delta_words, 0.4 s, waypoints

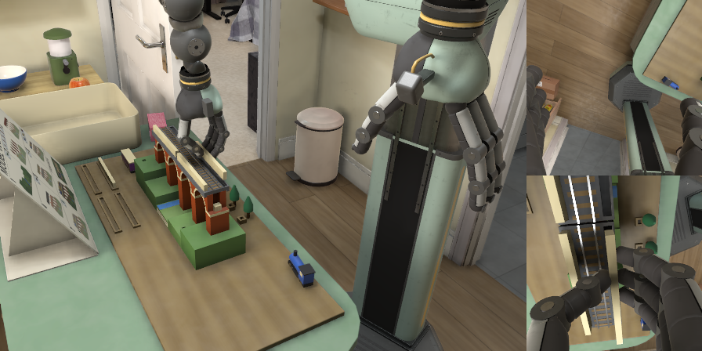R -113 528 952, 7 100 4, 87 -8 49, 2, tips 0 -11 144, 23 9 147, 0 9 147, -23 9 147. L 182 285 491, 0 100 0, -76 0 65, 126, tips 0 76 145, 23 -74 147, 0 -74 147, -23 -74 147. Base. Camera 729, 1 53 85, 100 -2 0

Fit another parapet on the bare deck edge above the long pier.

R down 5 tipaway 0 close 2t500517492i500487494m500488495r500488494 L away 1 tipaway 0 B500500500
